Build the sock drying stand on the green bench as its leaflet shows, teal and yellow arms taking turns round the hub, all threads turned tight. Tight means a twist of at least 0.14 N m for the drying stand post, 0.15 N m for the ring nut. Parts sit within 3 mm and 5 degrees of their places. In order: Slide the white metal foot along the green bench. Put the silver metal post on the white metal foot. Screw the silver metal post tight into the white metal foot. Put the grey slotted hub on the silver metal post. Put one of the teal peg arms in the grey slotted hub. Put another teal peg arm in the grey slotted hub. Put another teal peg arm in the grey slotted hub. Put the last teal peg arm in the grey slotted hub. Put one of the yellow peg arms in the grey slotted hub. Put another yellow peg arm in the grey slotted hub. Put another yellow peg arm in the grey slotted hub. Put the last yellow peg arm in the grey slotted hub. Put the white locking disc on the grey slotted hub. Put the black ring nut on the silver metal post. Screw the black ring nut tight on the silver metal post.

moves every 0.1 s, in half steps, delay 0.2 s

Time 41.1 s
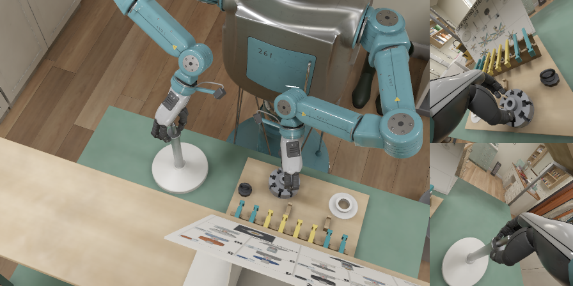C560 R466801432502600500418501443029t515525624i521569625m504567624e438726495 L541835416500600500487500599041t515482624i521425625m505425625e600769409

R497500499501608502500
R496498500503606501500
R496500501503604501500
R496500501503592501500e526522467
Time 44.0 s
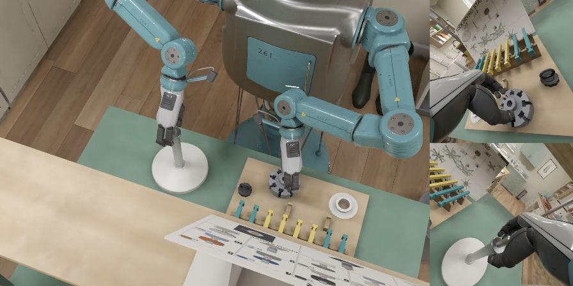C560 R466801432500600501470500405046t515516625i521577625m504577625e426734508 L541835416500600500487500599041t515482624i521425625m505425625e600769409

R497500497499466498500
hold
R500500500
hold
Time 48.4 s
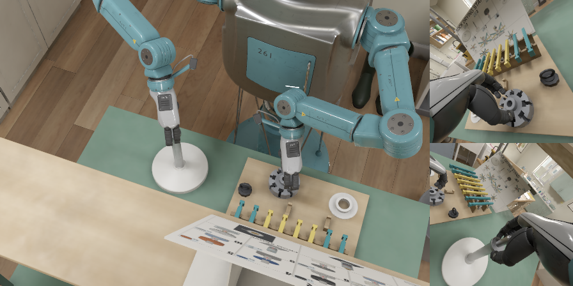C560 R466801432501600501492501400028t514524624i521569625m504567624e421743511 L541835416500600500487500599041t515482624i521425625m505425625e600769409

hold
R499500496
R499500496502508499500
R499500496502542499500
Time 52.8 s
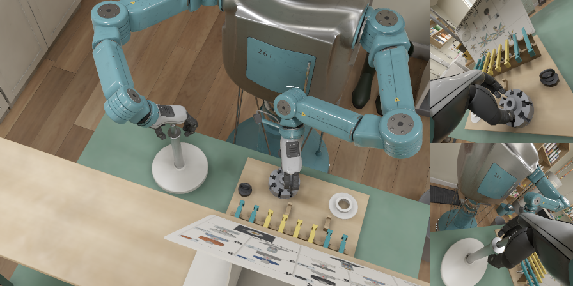C560 R467801432500600500594500534046t515516624i521577625m504577625e428760487 L541835416500600500487500599041t515482624i521425625m505425625e600769409

hold
R500500500501502502500t500505500i500495500m500496500
R500500500501506502500t500510500i500490500m500490500
R500500500500508500500t500512500i500488500m500488500
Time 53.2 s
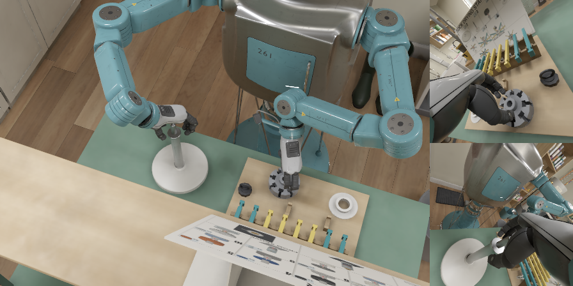C560 R467801432500600500593500537046t515516624i521577626m504577625e429760487 L541835416500600500487500599041t515482624i521425625m505425625e600769409

R500500500500508500500t500502500i500498500m501500500
R502500499500510500500t501507498i500497498m501501499
R502500499500518500500t502515496i500492497m501500498
R500500500500536500500t502519495i499489497m500496498
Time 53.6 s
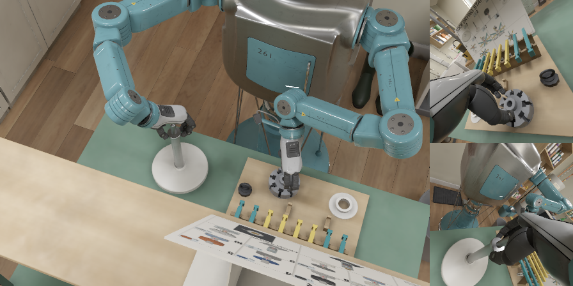C560 R466801432499600501595500532031t515522625i521569626m504568625e428760487 L541835416500600500487500599041t515482624i521425625m505425625e600769409

R500500500500558500500i499490498e470494552
R502500499498580501500t503519495i499488497m500496499
R501500497498596501500m500496500
R499500498499604498500e469482578
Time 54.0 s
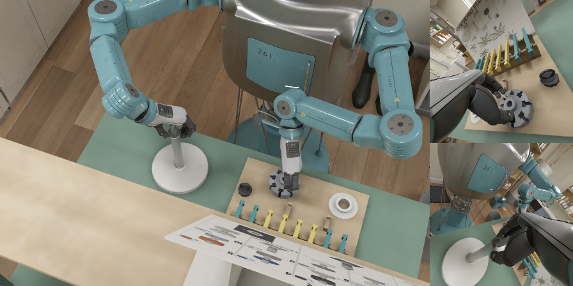C560 R466801432499600501600501507029t514524624i521569625m504568624e425760493 L541835416500600500487500599041t515482624i521425625m505425625e600769409

R499500498499604498500
R499500498499598498500
R499500498499592498500
R499500498499592498500
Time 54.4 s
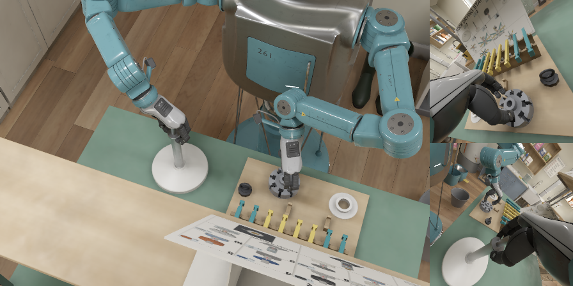C560 R466801431499600501578502438029t515524624i521569625m504567624e418756509 L541835416500600500487500599041t515482624i521425625m505425625e600769409

R499500498500592500500
R499500498500594500500
R499500498500598500500e520466461
R497500499500604500500
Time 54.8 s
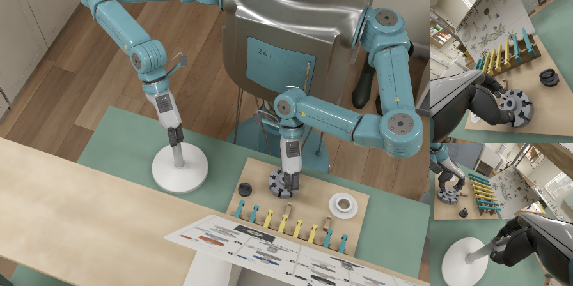C560 R466801432500600501514501401029t514524624i521569625m504567624e418751513 L541835416500600500487500599041t515482624i521425625m505425625e600769409

R497500499501606502500
R497500499501586502500e539470432
R497500497501546502500
R497500497501516502500
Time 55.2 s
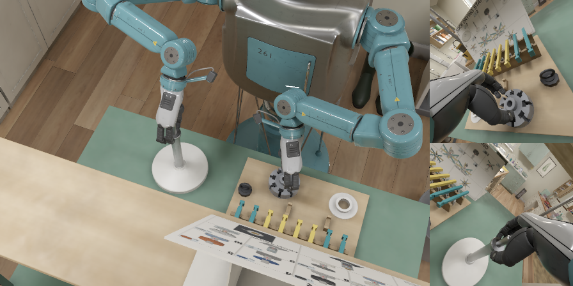C560 R466801432501600500451501413029t514524624i521569625m504567624e423745503 L541835416500600500487500599041t515482624i521425625m505425625e600769409

hold
hold
R497500499502544499500
R496500500502586499500e549482435
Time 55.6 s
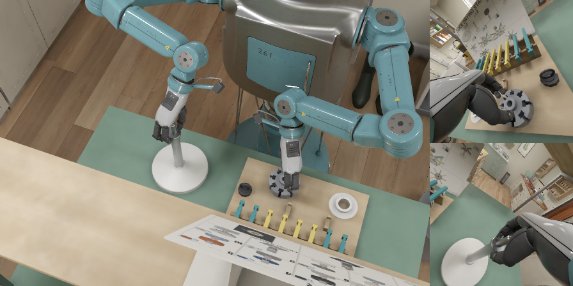C560 R466801432500600500434500425029t514524624i521568625m504567624e426743498 L541835416500600500487500599041t515482624i521425625m505425625e600769409

R497500499503604501500e567470426
R498500501503602501500e574452441
R498500501501588502500e570450457
R498500501501570502500t505519495m500497498e557466468
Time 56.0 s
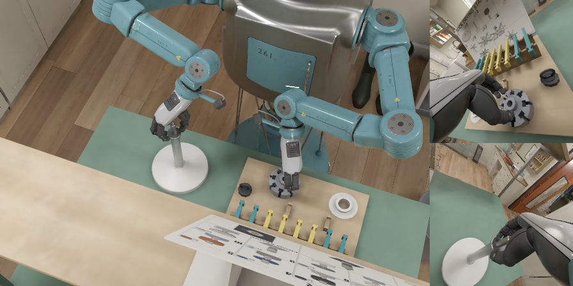C560 R466801432501600500407501464029t514524624i521568625m504567624e435739488 L541835416500600500487500599041t515482624i521425625m505425625e600769409

R496500500503542501500
hold
hold
hold
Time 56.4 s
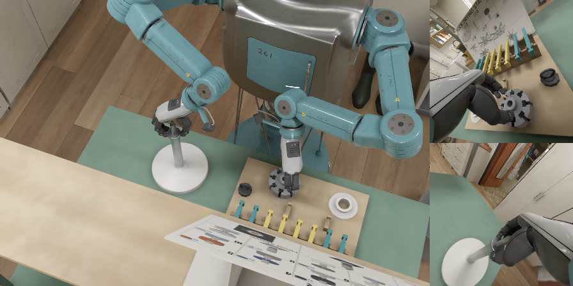C560 R466801432500600499401501513029t515524624i521568625m504567624e446732481 L541835416500600500487500599041t515482624i521425625m505425625e600769409

R497500499502498499500t502510498i500495499m500499500
R497500499502496499500t499500500i500499500m500500501
R496500501500492500500t500499500i500501500m500501500
R498500501500486500500t500499500i500502500m500502500
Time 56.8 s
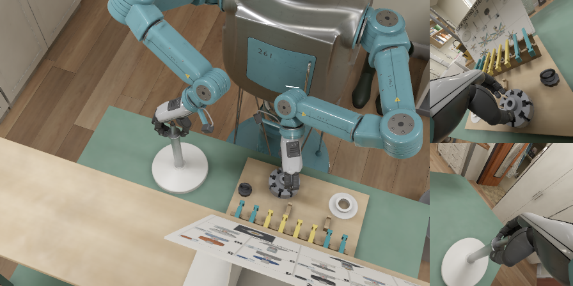C560 R466801432501600499401501513029t515523624i521568625m504567624e446732481 L541835416500600500487500599041t515482624i521425625m505425625e600769409

R500500500503468501500t500499500i500503500m500503500
R499500498503446501500t500499500i500503500m500504500
R499500498502422499500t500495500i500506501m500507501e459496545
R500500500499404498500i500506500
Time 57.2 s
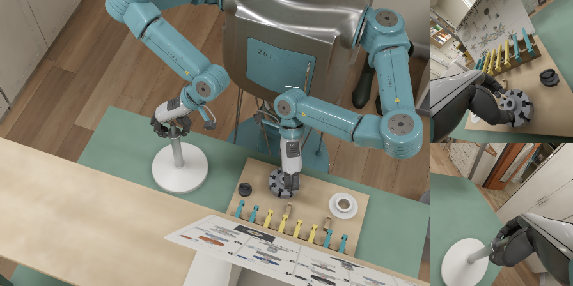C560 R466801432500600499400500500034t515520624i521570625m504569624e444732483 L541835416500600500487500599041t515482624i521425625m505425625e600769409

R500500500499398498500t501496500m500505501e438510574
R500500500500396500500t501499500i500502500
R502500499500396500500m500502500
R502500499500396500500t500501500
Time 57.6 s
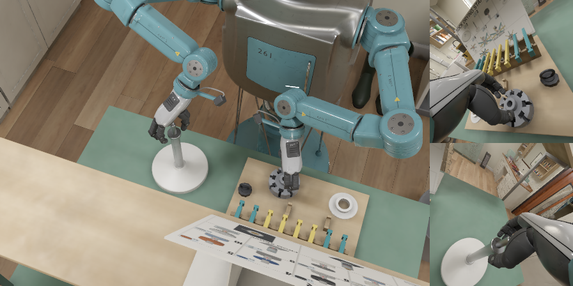C560 R466801432501600500421501439045t515516624i521576625m504575625e433733495 L541835416500600500487500599041t515482624i521425625m505425625e600769409

R499500498499400498500m500501500e457540569
R499500498499404498500
R502500499499408498500
R499500498499414498500
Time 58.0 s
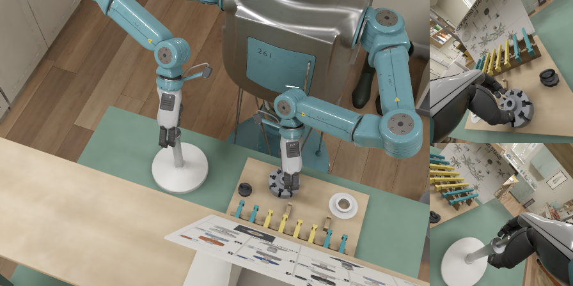C560 R466801431500600501485501401046t515516624i521577625m504577625e422741510 L541835416500600500487500599041t515482624i521425625m505425625e600769409

R499498498499414498500e489540498
R501500497500410500500e491558476
R500502500500406500500
R500502500502400499500
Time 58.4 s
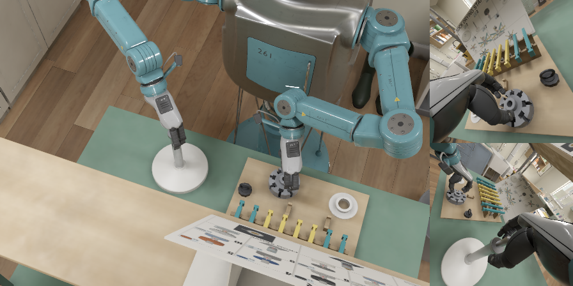C560 R466801431500600501548501412046t515516624i521577625m504577625e419749514 L541835416500600500487500599041t515482624i521425625m505425625e600769409

R503498501500396500500
R503500501500394500500e533512417
R503502501500398500500
R503500501500414500500
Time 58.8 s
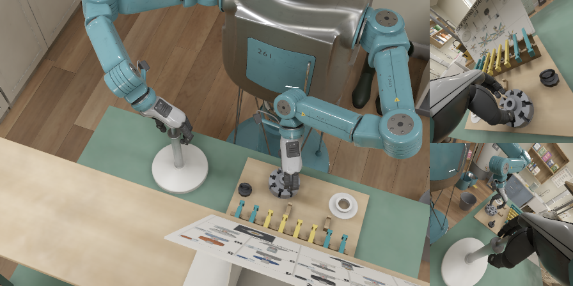C560 R466801431500600501594500466046t515516624i521577625m504577625e420758503 L541835416500600500487500599041t515482624i521425625m505425625e600769409

R501500502501434502500
R500502500501464502500
R500500500499488503500
R498500501
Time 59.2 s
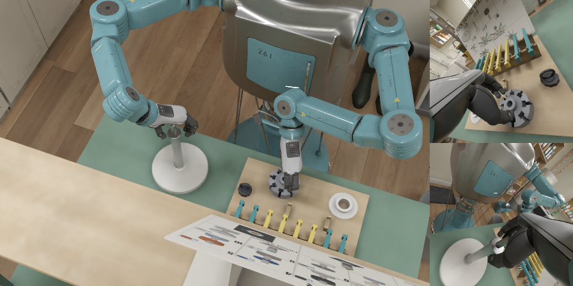C560 R467801432501600500596499529046t515516624i521577625m504577625e428759489 L541835416500600500487500599041t515482624i521425625m505425625e600769409

R498500501501500502500
hold
hold
R500500500500504500500t500503500i500496500m500497500e499492503
